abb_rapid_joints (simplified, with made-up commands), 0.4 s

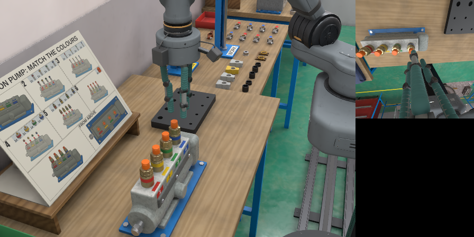R joints 38 -82 29 87 -21 75 -15, 468 181 993, 0 1 -100, 62 -78 0, 32. Torso joints 746. Base. Camera 182 950 1512, 30 -78 -56, -94 -34 -3
MoveAbsJ [38.1,-82.3,28.9,86.7,-21.0,75.4,-15.5], v10, fine, tool0;
g_MoveTo 31.9;
Set_torso [746.2];
Set_base [0.0,0.0,0.0];

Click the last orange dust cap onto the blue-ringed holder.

MoveAbsJ [41.3,-86.4,18.4,93.5,-22.9,80.8,-16.5], v200, fine, tool0;
g_MoveTo 69.8;
